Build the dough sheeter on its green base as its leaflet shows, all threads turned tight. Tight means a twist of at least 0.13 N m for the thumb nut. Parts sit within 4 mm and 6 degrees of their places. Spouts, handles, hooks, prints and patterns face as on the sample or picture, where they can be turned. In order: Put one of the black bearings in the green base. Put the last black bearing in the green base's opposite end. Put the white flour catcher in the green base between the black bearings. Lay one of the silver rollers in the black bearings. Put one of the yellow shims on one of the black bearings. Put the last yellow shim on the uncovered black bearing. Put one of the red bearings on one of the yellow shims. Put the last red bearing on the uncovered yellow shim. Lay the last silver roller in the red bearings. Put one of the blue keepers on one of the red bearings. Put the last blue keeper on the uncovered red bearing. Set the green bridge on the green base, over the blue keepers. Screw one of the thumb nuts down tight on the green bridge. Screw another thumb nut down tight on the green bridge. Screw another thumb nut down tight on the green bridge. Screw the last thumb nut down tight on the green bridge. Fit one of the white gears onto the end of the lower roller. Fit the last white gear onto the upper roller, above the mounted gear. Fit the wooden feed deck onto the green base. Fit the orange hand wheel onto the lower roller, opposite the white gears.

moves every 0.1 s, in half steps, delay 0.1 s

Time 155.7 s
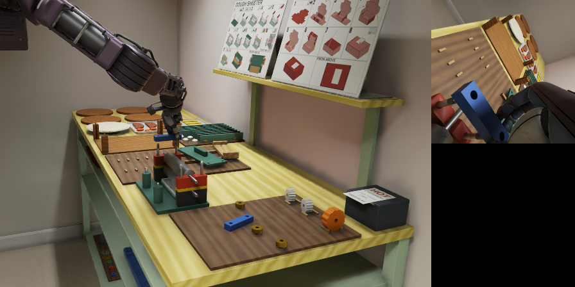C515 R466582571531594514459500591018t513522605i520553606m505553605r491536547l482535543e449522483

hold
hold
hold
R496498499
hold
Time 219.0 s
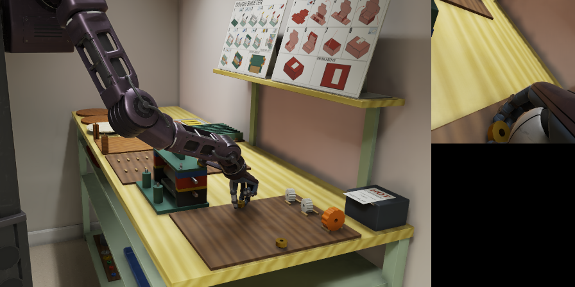C515 R517616518500600500561500579021t513522604i520554605m505556605r492533553l482533548e453545466

R477432499500496500500m500493498r500500498l500500498
R460414500500490500500t500512498i500494498r500500498l500500498
R446406498500486500500t501514497i499494498m500493498r500500498
R438406498500484500500i499494498m499492497r500500498l500501498e479482442
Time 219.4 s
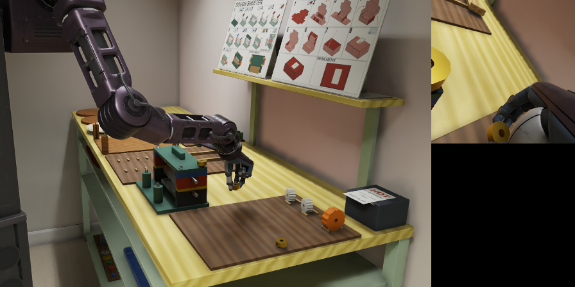C515 R511601517500600500557500582020t513521605i520553605m506555605r492533551l482533545e450543457

R436408500500482500500r500500498
R428418500499480501500t501514496r500501498
R414438501500476503500
R401466501500474503500
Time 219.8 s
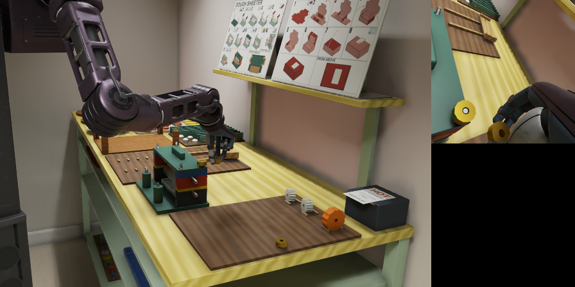C515 R497583517501600499546500589020t513521605i520553605m505555605r492534549l482534544e446539445

R399496499501474501500
R412512500500476500500t500514496r500501499l500501499
R438514501500482500500
R465510501499490501500
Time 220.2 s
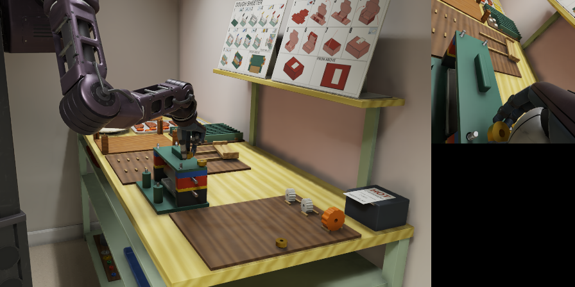C515 R478581516501600500530500596020t513522604i520553605m505555605r492535548l482535543e440536437

R486504501
Rr499501499
hold
hold
hold
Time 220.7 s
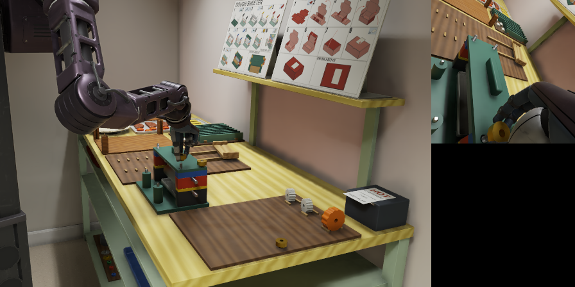C515 R475582516500600499527501596020t512522604i520553605m505555605r491536547l482535543e438535436

hold
R500500503
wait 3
R499502504
R499506504501500499500
R499508504
R496508504
